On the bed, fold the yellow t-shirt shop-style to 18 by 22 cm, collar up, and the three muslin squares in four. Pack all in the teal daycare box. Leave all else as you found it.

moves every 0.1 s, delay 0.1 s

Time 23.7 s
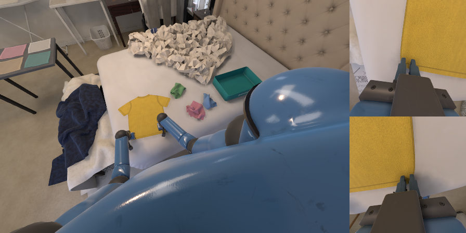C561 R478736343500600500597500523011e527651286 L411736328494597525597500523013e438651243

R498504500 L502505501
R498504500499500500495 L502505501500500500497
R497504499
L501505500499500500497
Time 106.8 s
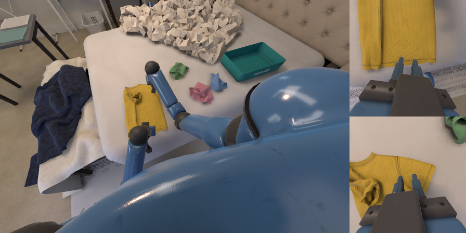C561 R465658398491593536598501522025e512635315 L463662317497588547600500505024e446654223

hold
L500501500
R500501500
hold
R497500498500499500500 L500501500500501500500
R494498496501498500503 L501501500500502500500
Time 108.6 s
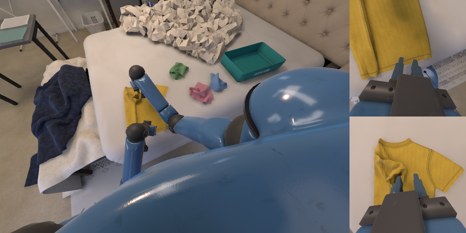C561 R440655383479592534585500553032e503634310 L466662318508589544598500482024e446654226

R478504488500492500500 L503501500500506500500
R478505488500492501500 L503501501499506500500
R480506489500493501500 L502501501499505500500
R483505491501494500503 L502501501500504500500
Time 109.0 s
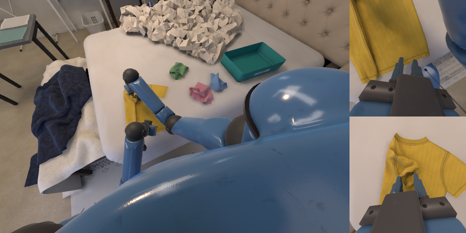C561 R432656379475592532579500561032e500633309 L467662318512590543597500474024e447654227

R488504493501495500500 L502501500500503500500
R492503496500497501500 L501501500500502500500
R496502498
hold
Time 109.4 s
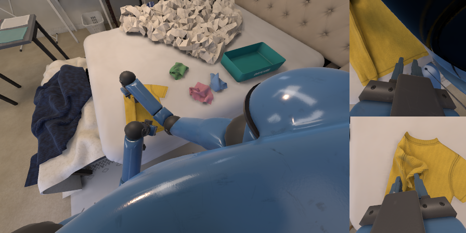C561 R427658377473591531575500566035e498633308 L468662318513590542596500471024e447653227

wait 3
R500504500500500500497
R499507500
R498512499
R498515499
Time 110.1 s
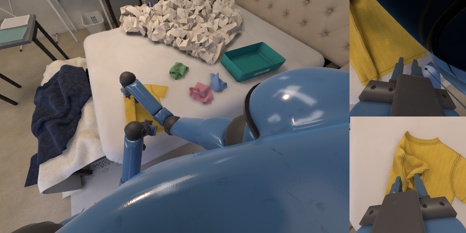C561 R426659377473591531575500566035e498633308 L468662318513590542596500471024e447654227

R499516500
R500515500500500500496
R501512500
R500508500
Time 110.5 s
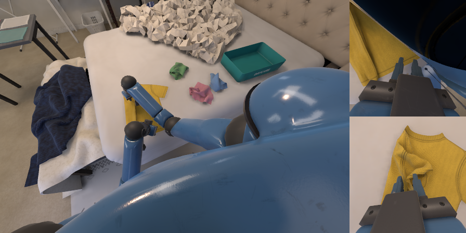C561 R426665376473591531575500566028e499634307 L468662318513590542596500471024e447654227

hold
R500502500
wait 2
R500501500500500500495
hold
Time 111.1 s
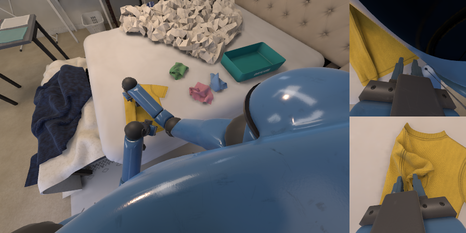C561 R426667376473591531575500566028e500634307 L468662318513590542596500471024e447654227

hold
hold
hold
hold
R500501500500500500494
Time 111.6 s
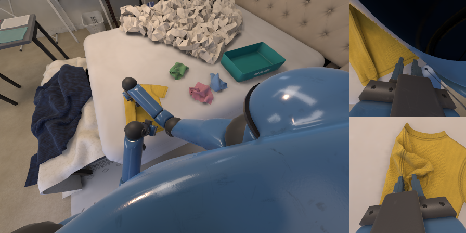C561 R426667376473591531575500566023e500634307 L468662318513590542596500471024e447654227

hold
hold
hold
R500501500500500500492
hold
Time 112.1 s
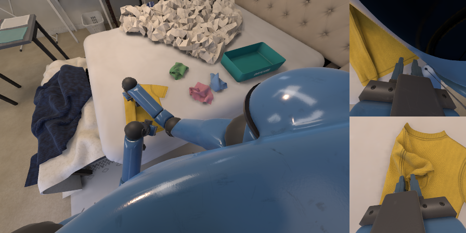C561 R426667376473591531575500566010e500634307 L468662318513590542596500471024e447654227

R500501500500500500504
hold
R500501500500500500497
R500501500500500500495
R500501500500500500494
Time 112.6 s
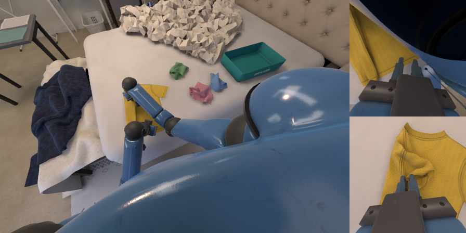C561 R426667376473591531575500566012e500634307 L468662318513590542596500471024e447654227

R500501500500500500494
R500501500500500500506
hold
R500501500500500500495
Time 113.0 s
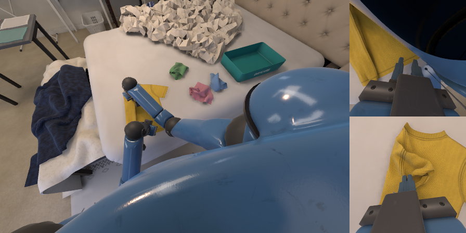C561 R426667376473591530575500566003e500634307 L468662318513590542596500471024e447654227

hold
hold
hold
hold
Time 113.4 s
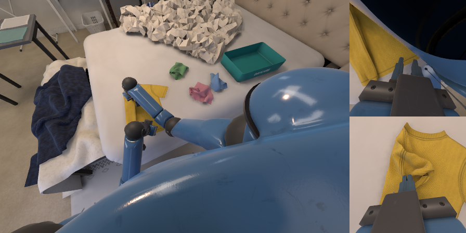C561 R426667376473591530575500566002e500634307 L468662318513590542596500471024e447654227

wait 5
R501500500499500501500
R502499500498500503500
R503498500497501505500
R505498500496501507500
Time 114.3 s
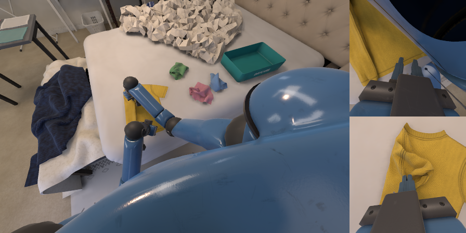C561 R427667376470591529575504566002e500634307 L468662318513590542596500471024e447653227

R506498500494501509500
R507499499493502510500
R508500500494502510500
R508502500494501509500
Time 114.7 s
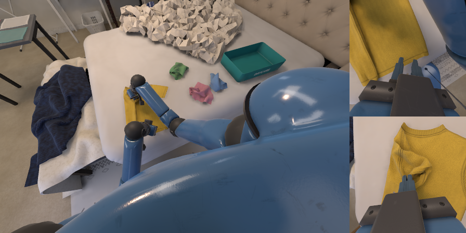C561 R429666376459589522575519563002e505637307 L468662318513590542596500471024e447653227

R508505499494501509500
R508506499494501509500
R508507499495501508500
R508508499496501506500
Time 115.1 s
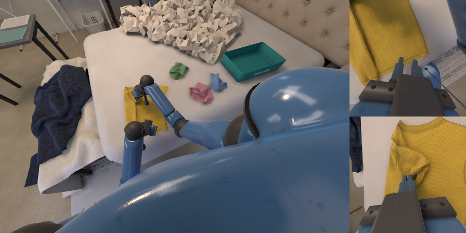C561 R433667376448584515573534560002e511640307 L468662318513590542596500471024e447654227

R506507499497501504500
R503505500498501503500
R501503500
hold
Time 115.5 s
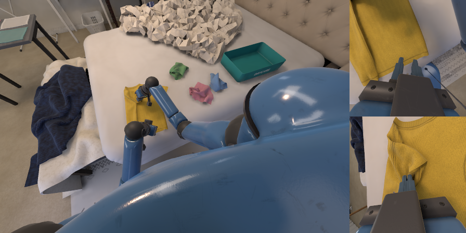C561 R435669376443581513571541557002e515642306 L468662318513590542596500471024e447653227

hold
R499500499500500500510
R499500498500500500515
R505500500
R513500503500500500518
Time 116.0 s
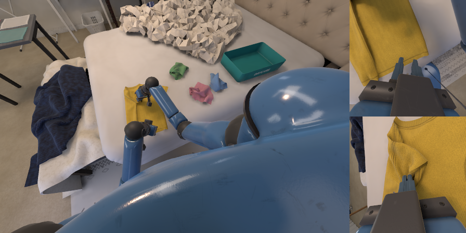C561 R435669375443581513571541557002e515642305 L468662318513590542596500471024e447653227

R518499507
R520499509501500498507
R520496510503502495500 L501501500
R518493510504503494500 L502501500
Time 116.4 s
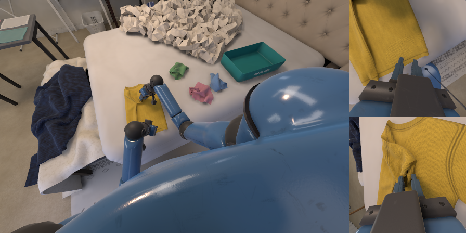C561 R443668378445582514572539557022e518643305 L468662318513590542596500471024e446654227

R517492511505503493500 L502501501
R517493512505503492500 L503501501
R517496513504503492500 L504502501500500501500
R517498514502503493503 L505502501500500501503
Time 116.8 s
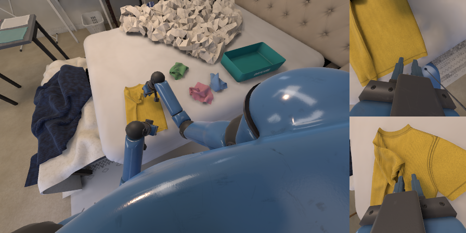C561 R451665383455586522578526556022e518642306 L469662319513590542596500471024e447653228

R517499514502503493500 L507501502500500501500
R517499514502503493504 L508501503500500501500
R517500515501502492500 L510502503499500502500
R517500516500502492500 L511503502499499503500
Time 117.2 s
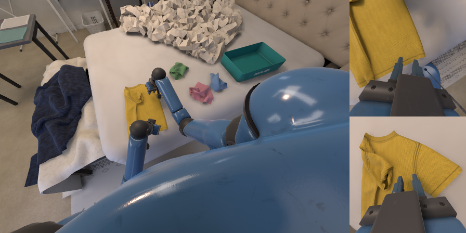C561 R458664390465590527583516553026e517641309 L472662320511590542596502471027e447653229

R517500516500502492500 L511504502
R517500516500502492500 L512503503500499502500
R516500515500502493500 L513503504500499503500
R516500515500501494503 L513504503
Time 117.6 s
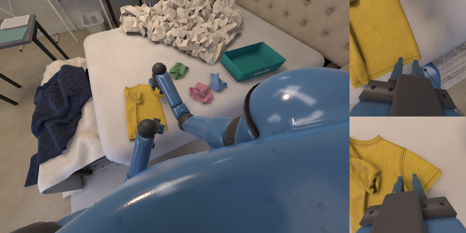C561 R466663397477593527586506551026e516637314 L477663321507591542596505472027e449653232

R517500515499501495500 L512505503499500502500
R517500514499501496500 L511504503
R516501512 L510504503500499501500
R516502511500500499500 L509506502
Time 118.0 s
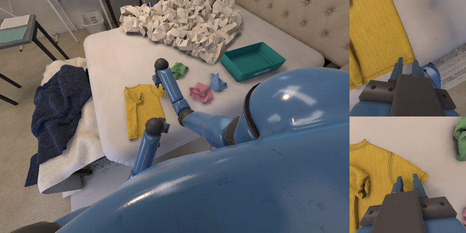C561 R473663403484595526587501550029e516634319 L482664322504591541596508473027e451652235

R516506509 L507507502
R517510507 L507509502
R516513504 L506510502
R514512503 L505510501
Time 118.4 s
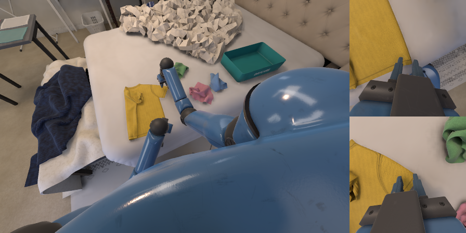C561 R481666406484595526587501550029e519634321 L486667323503591541596508473027e452652235

R510509502 L504507501
R507506502 L502505501
R504504501
hold
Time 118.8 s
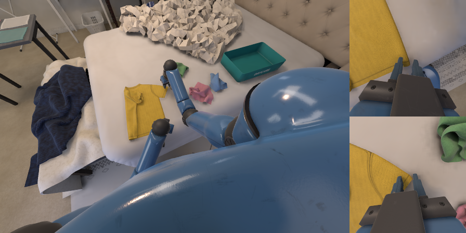C561 R485669407484595526587501550029e522636320 L487670324504591541596508473027e452652235

hold
hold
R499503499 L500504500
R499506499 L500507501
R499508500 L499508501
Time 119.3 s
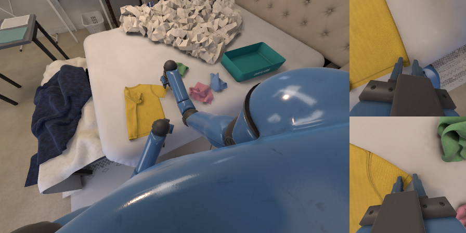C561 R485670407484595526587501550029e522636320 L487671324504591541596508473027e452652235

R499507500 L499508501
R499505499
hold
hold
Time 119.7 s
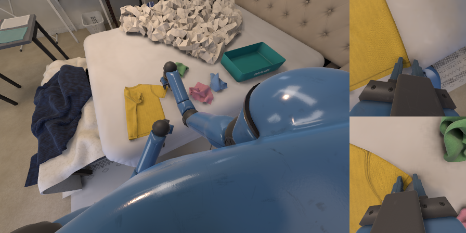C561 R484672407484595526587501550029e522636319 L487673324504591541596508473027e452653234

R500503500
hold
L500502501
R500504500 L500503501
L500503501
L500503501
L500503501
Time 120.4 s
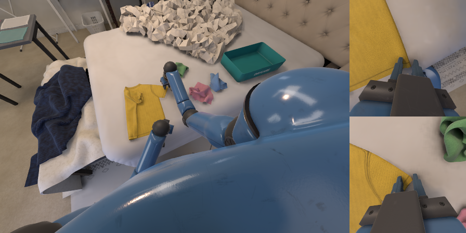C561 R484672407484595526587501550029e522636320 L487674325504591541596508473027e452653234

hold
R499505500 L500503501
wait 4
L500504502
R499505500500500499496 L500504502500501500496
L499503501
R498505499500500500492 L498503502500500499490
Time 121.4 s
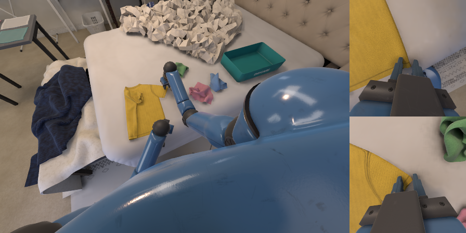C561 R484672408485595527587500550028e522636320 L486674325503591541596509473027e452653235

L498504502500500499490
R499505500500500500494 L499504502
R498505499 L498504502
R499505500500500500497 L498503502500500500494
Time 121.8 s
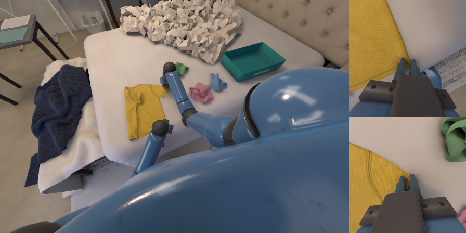C561 R483672407484595527587500550014e522636320 L486674325504591541596508473016e452653235

R498505500 L497504502
R499506500499500499497 L498504502500500500497
R498506499 L498504502
R499505500500500500497 L499504502499500500497
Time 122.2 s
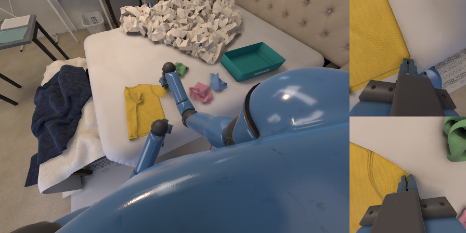C561 R483672407484595527587500550007e521636320 L485674326503591541596509473005e451653235

R498505499 L498504502
R498506499 L498503502
R498506499 L497503502
hold
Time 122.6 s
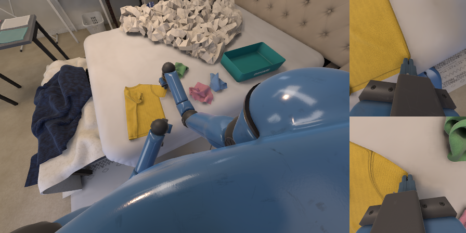C561 R482672406484595527587500550003e521636319 L484674326503591541596508473002e451653235

L498504502
hold
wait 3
R498502499 L498503501500500499500
R498498499500501499500 L498501501
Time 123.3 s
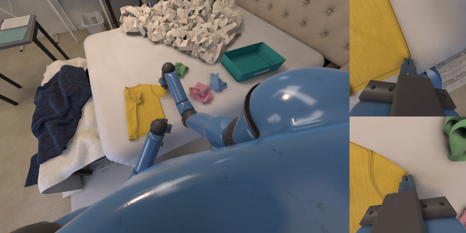C561 R482672406484595527587500550003e521636319 L484674326503591541596508473002e451653235

R497490500 L498499501501500498500
R496482499501501499500 L498496500501499497500
R495478498502502499500 L498493499500499497500
R495478498502502499500 L498492499500499497500
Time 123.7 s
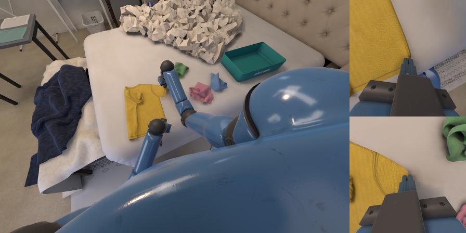C561 R481667405486595528587499549003e520636319 L484672325506591541596505474002e451653234

R493479498502501499500 L498492499501499496500
R491480498502501499500 L497493499500498496500
R490480497501502499500 L497493499500498496500
R489481496501502499500 L497494498500499496500
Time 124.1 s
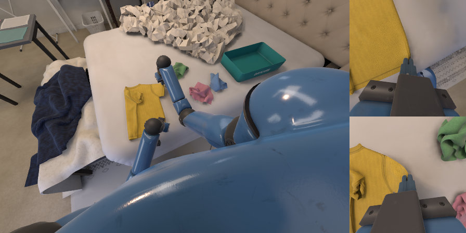C561 R478657405488594531589496546003e517634320 L482668325510590542597500476002e450653234

R486482495502502498500 L495494498501499496500
R484482495 L494494498501499496500
R482483495502501499500 L494495497500499496500
R482486494502502499500 L494496497500498496500
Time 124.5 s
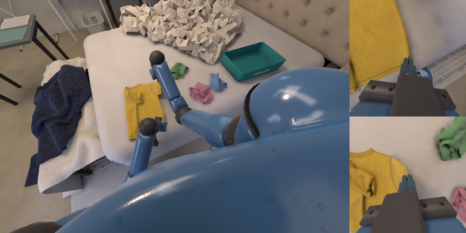C561 R472649403491594533590493544003e512631321 L480665324515589543597494478002e449653233

R481488493502502499500 L493496498500498496500
R480490494501501499500 L493496498500499496500
R480491494501502499500 L493497497500499496500
R479492493502502499500 L492498497501499496500
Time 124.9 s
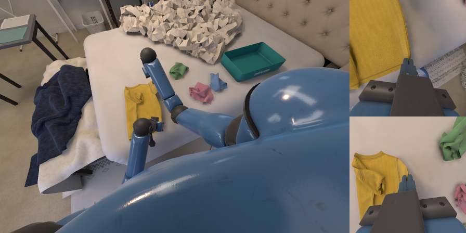C561 R463642400493593536591490541003e506629321 L477663323520588543597488480002e448653232

R477493492502501498500 L492498497501499496500
R477494492502501499500 L492499497500498496500
R477496493502502499500 L492499497500498496500
R477499493502502499500 L492500497500499496500
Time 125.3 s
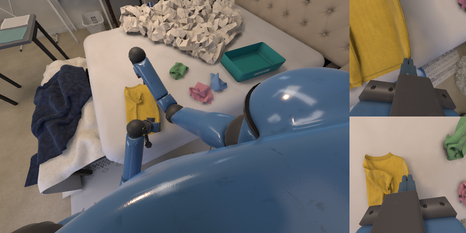C561 R454639397496592539591487539003e500626320 L474661322524587544597482482002e447653229

R477501492502502499500 L492501497500499497500
R478503492502501499500 L492502497501499497500
R477504492502501499500 L492502497501498496500
R477506492502502499500 L492502497500498496500
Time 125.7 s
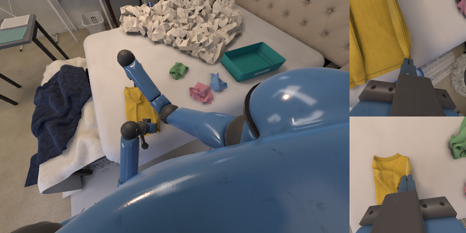C561 R444639394499591542592485536003e494623318 L470661321528585545596478483002e446654226

R478507492501502499500 L492502497500499496500
R478508493502502499500 L493503498500499496500
R479509493502501499500 L493504498500499496500
R480511493502501499500 L493505497501499496500
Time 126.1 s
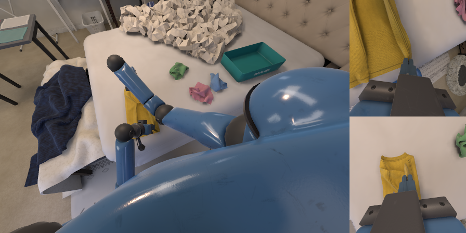C561 R434641390502590544593482533003e488620316 L467662319532583546595471485002e445654223

R480513494502502499500 L493505497501498496500
R481516494502502499500 L493506497500498495500
R483519494502502499500 L494507498500498495500
R485520495502502499500 L495507498500499496500
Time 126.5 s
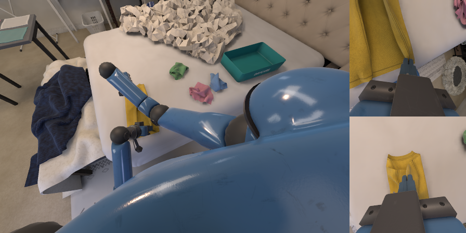C561 R425647388505588546593479530003e483617314 L464663318537580547593465487002e445654219

R487520495502501499500 L496507498500499496500
R490520496502501499500 L496507499501498496500
R492522497502502499500 L497508499501498496500
R492523497502502499500 L498509499500499496500
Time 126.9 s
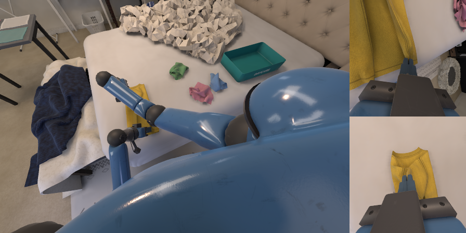C561 R419655386508587549593477527003e480614312 L462666318540578548591460489002e446654216

R494522498502502499500 L498508499500499496500
R496520499 L498507499500499496500
R497515499501501499500 L499506500500499497500
R499510499 L500504500
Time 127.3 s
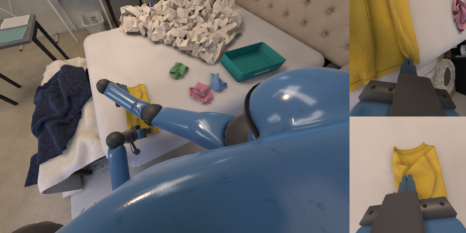C561 R417665385510586551594475524003e477611311 L461669317544575549588454490002e446653214

R499506499 L500503499
R500503500
hold
hold
